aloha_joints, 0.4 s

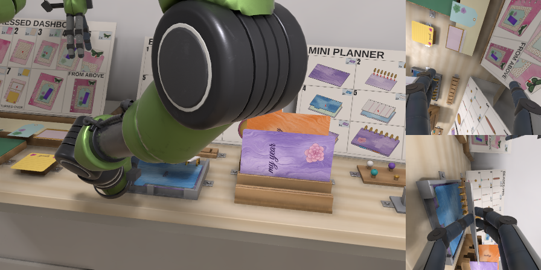R joints -58 -29 94 -45 -45 76, 368 -68 87, 98 14 -15, 15 2 99, 0, tips 0 -6 144, 12 7 146, -12 7 146. L joints -1 19 94 -10 -76 -157, 635 217 247, 0 -9 -100, 93 36 -3, 126, tips 0 75 145, 12 -74 147, -12 -74 147. Torso joints 772. Base. Camera -339 -434 434, 89 28 -35, 31 -95 3
[-0.019, 0.333, 1.644, -0.180, -1.330, -2.740, 1.00, 0.000, 0.075, 0.145, 0.012, -0.074, 0.147, -0.012, -0.074, 0.147, -1.008, -0.507, 1.649, -0.788, -0.793, 1.335, 0.00, 0.000, -0.006, 0.144, 0.012, 0.007, 0.146, -0.012, 0.007, 0.146, 0.772, 0.000, 0.000, 0.000]

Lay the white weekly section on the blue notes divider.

[-0.019, 0.333, 1.644, -0.180, -1.330, -2.740, 1.00, 0.000, 0.075, 0.145, 0.012, -0.074, 0.147, -0.012, -0.074, 0.147, -0.971, -0.466, 1.550, -0.824, -0.737, 1.357, 0.00, 0.000, 0.017, 0.131, 0.012, -0.018, 0.132, -0.012, -0.017, 0.133, 0.772, 0.000, 0.000, 0.000]
